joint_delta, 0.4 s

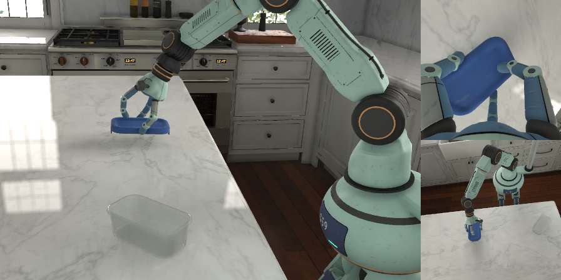R joints 40 32 88 44 37 -11, 546 -349 993, 52 1 -85, 43 -87 25, 79, tips 0 -59 146, 19 11 142, -49 36 147. Torso joints 268. Camera 571 919 1421, -19 -91 -36, -98 18 4

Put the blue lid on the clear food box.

R443375560379491708485t500517499i499499500m515478498
